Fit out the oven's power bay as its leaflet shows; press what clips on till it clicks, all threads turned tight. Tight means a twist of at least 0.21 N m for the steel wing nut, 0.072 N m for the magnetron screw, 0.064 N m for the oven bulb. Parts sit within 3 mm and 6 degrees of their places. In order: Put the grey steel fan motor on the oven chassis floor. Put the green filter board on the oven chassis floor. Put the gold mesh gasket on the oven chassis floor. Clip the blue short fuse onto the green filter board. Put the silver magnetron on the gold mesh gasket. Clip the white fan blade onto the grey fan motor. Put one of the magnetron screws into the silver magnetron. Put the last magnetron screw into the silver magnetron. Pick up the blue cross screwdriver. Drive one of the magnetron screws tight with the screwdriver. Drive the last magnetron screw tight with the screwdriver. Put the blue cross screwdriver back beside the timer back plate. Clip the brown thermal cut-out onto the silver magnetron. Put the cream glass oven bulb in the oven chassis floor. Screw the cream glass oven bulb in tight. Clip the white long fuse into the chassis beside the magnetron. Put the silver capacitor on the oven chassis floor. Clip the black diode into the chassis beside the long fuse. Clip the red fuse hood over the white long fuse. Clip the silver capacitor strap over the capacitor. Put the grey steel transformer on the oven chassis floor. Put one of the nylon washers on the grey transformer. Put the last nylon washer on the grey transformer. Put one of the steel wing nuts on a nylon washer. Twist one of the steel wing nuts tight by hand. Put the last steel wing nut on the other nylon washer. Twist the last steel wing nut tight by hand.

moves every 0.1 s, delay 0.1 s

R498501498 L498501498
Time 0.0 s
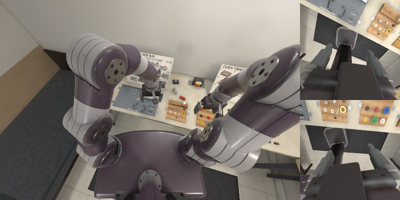C561 R580646310500600499600500501094e555534271 L505650331500600499600500501094e476541290

R498500499 B503501501
B512503502
L498501500 B525506504
B536509506
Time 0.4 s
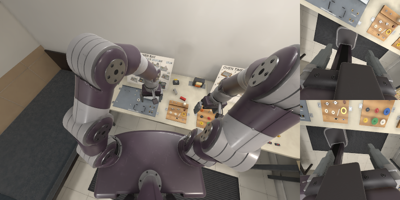C561 R579646311500600500600500500094e555535273 L505649332500600500600500501094e475541291

B545512508
B553514510
B557515510
B558515511
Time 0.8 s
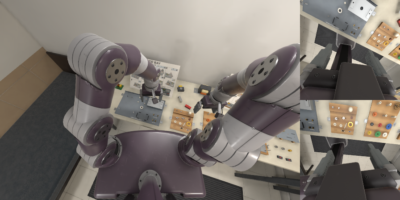C561 R580647310500600499600500501094e556534270 L505650330500600499600500501094e477541289

B557515511
B553514509
B546512508
B537509507
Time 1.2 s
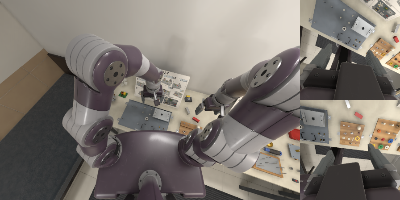C562 R582646306500600499600500500094e560534263 L508650327500600499600500501094e481540281

B526506505
R500500496 B515503502
hold
hold
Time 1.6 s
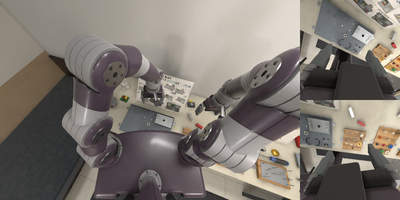C562 R582646306500600499600500500094e559534265 L508650326500600499600500501094e479540283

hold
hold
hold
hold
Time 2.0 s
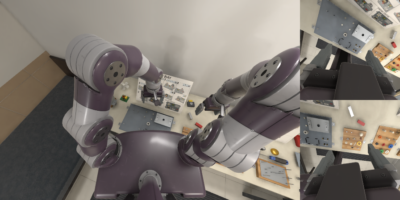C561 R582646307500600499600500500094e558534268 L508649328500600499600500501094e479540286

L499501499
hold
hold
R501509504500500500484 L499501497
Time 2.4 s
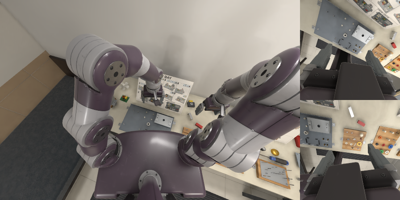C561 R582646307500600499600500501094e558534267 L508649328500600499600500501094e479540286

R503519513 L499501499
R506528520500501500500
R507533524
R508537526501501500500
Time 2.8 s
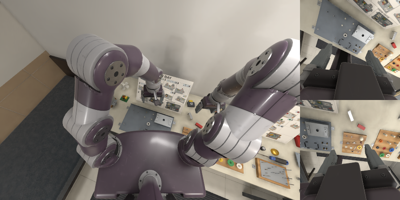C561 R584655314500600499600500500078e564537277 L508649328500600499600500501094e479540286

R508539527501502500500
R508540528
R507540529502501499500
R507539529502501499500
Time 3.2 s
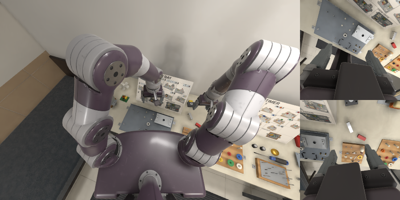C561 R588672327500600498600500498078e573549295 L508649328500600499600500501094e479540285

R508540529
R508540529501501500500
R508540529501502500500
R508539529
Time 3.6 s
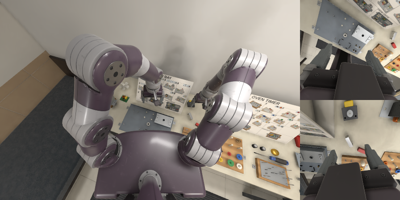C561 R592689340500600499600500496078e579565310 L508649327500600499600500501094e479540285

R507539528502501499500
R506536526502501499500
R506532523
R504524518
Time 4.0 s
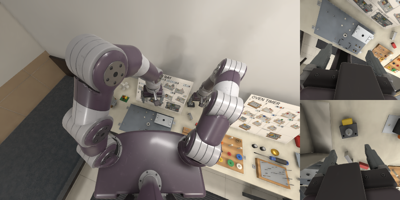C561 R596706353500600499600500494078e582586321 L508649327500600499600500501094e479540285

R503517512502501500500
R501509506
hold
hold
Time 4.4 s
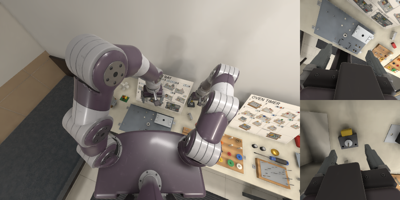C561 R597711357500600500600500493078e582592323 L507649327500600499600500501094e479540285

hold
hold
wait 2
R499500497
R498500497
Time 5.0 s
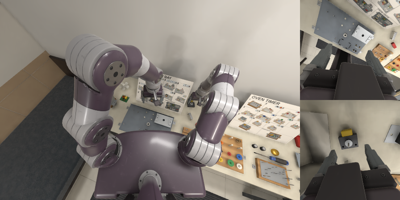C561 R597711357500600501600500493078e582592323 L508649327500600499600500501094e479540285

hold
hold
hold
R498507501
R497514504499499500500
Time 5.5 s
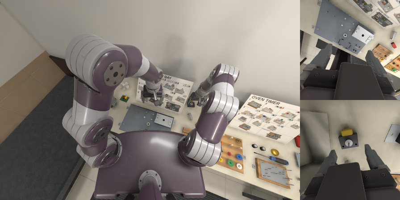C561 R597711357500600501600500493078e582593324 L508649327500600499600500501094e479540285

R498519503
R499522500
R499521498
R499517497
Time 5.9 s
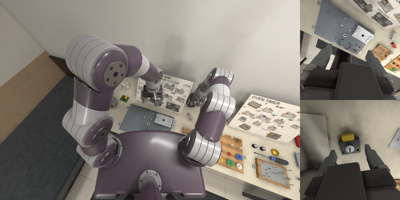C561 R596719359500600499600500494078e582600325 L508649327500600499600500501094e479540285

R499512497
R499509498
R499505498
hold
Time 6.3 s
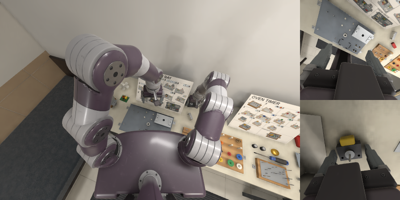C561 R596725359500600499600500494078e583606326 L508649327500600499600500501094e479540285

hold
hold
R498500498501500500460
R498500498501500500460
R499499498500500500460
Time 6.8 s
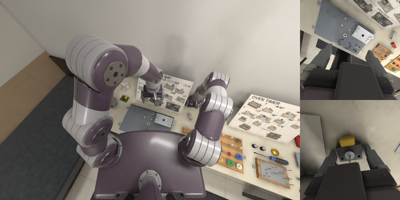C561 R596725359500600500600500494076e583606326 L508649327500600499600500501094e479540285

R499499498500500500490
R499499498500500500490
R499499498500500500490
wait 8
L487504496500498500500
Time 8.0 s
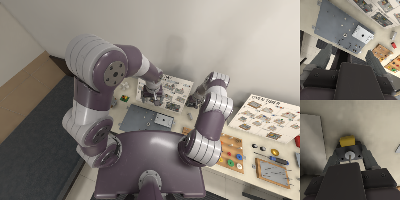C561 R596725359500600500600500494060e583606326 L508649327500600499600500501094e479540285

L475509495500496500500
L463513494500494500500
L455515493500493500500
L450517492501492500500
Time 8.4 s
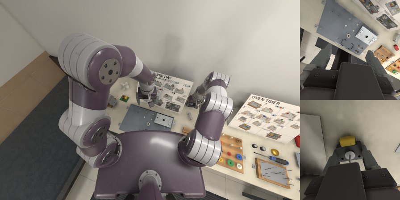C561 R596725359500600500600500494060e583606326 L496654326500600499600500507094e473540286

L448518491501492501500
L447518491500492501500
L447518492500491501500
L446518492501491501500
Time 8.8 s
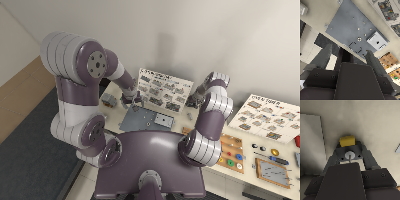C561 R596725359500600500600500494060e583606326 L477660323501600499598499518094e467540288

L447518492501492501500
L447518491500492501500
L446518491500491501500
L446518491501491501500
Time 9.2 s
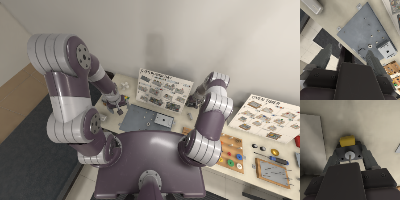C561 R597725359500600500600500494060e583606326 L455667321501600499595499530094e455543294

L447518491501492501500
L449518492500492501500
L454516493500492501500
L464513493500494501500
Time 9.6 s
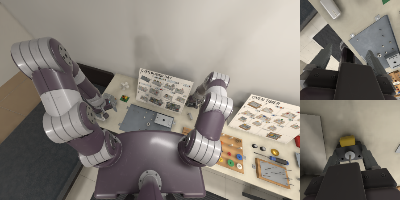C561 R597725359500600500600500494060e583606326 L433675318501600500591499542094e439549298

R499497498 L474509494500496501500
R500487498 L486505496
R500475499 L495502498
R500463499
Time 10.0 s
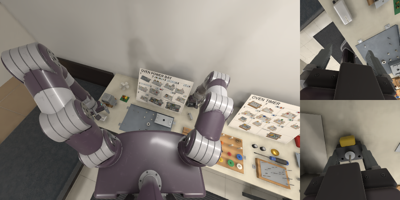C561 R597723358500600500600500494060e583604325 L422679316500600499588500548094e430553298

R499453497 L499501498
R499450488500499500500
R499455475500498500500
R499470460500497500500
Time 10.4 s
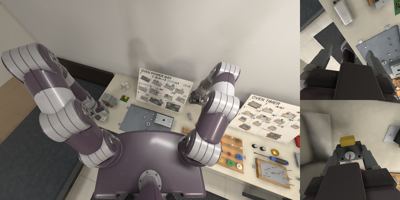C561 R596703355501600501600499495060e582582319 L422679316500600499588500547094e430553298

R498484450499495500500
R494494446499494500500
R487498449499492500500
R476500461499483500500
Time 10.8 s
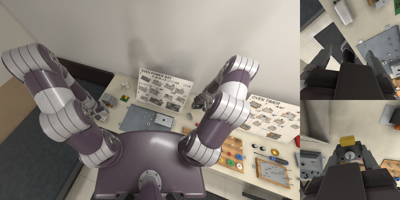C561 R595697338501600501600499501060e583573313 L422679316500600500588500547094e430553298

R466500475499473501500
R456500490500468501500
R450500499500466500500
R446500503500465500500
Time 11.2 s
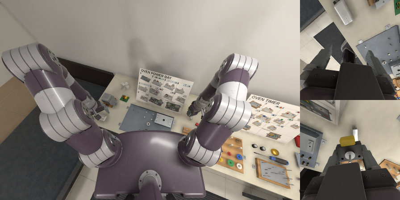C561 R578697327501600500591499542060e572570314 L422679317500600500588500547094e430553299

R445500505500465500500
R445500503500466500500
R446500502501466500500
R446501501500465500500e454506520 Le501506508
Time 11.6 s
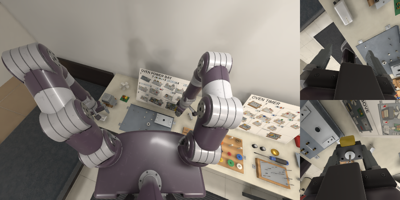C561 R558697330501600500563500577060e557570315 L422679316500600499588500547094e430553298

R445501502500465500500e453506521 Le501506507
R445502502501465500500e454508515 Le501506507
R446503501501465501500
R446502500501465501500
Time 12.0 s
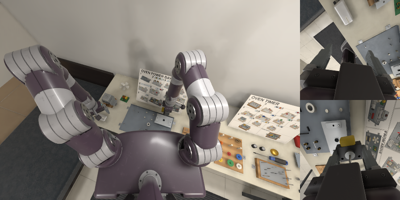C561 R532697333501600500509500600060e532571318 L422680317500600500588500547094e431554298

R446501501500465500500
R445500504500465500500
R446500505501466501500
R446500505501466501500
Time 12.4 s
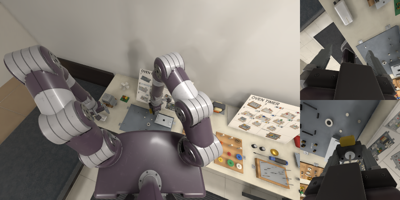C561 R512698335501600499464501593060e520573316 L422680316500600500588500547094e431554298

R446499505500465501500
R447500505500465501500
R450503504500466501500
R457511503500470501500
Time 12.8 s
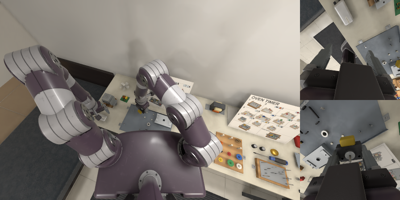C561 R489698338501600500423501563060e507578311 L422680316500600500588500547094e431554298

R464520502501477501500
R478531501501487501500
R491537499
R499533498
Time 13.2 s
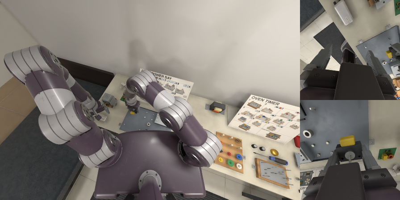C561 R474707340501600500406501533060e499590310 L422680317500600500588500547094e432554298

R501523498
R501512498
hold
hold
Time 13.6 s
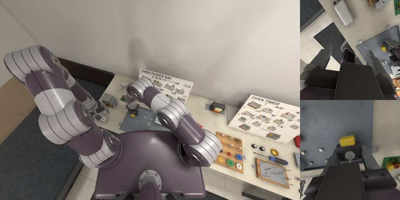C561 R473718339501600500406501533060e497600311 L422680316500600500588500547094e431554297

hold
hold
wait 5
R502499500
R504500501
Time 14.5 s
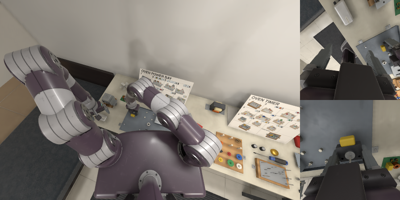C561 R473718340501600500406500533060e497600311 L422680316500600500588500547094e431554298

R504500502
R504500503
R504500503
R504501501
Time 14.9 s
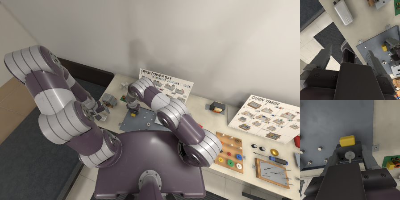C561 R474718341501600500406500533060e498600312 L422680316500600500588500547094e431554298

R502503499
R501504498
R502498498
hold
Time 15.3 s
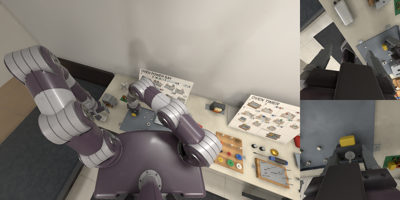C561 R475720342501600500406500533060e498602313 L422680317500600500588500547094e431554298

hold
L501500497
hold
hold
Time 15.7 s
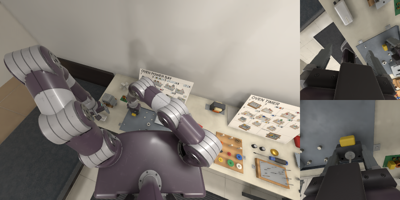C561 R475719342501600500406500533060e498601312 L422680316500600500588500547094e431554297

R501499499
hold
R501499499
hold
R501499499
R500499499
hold
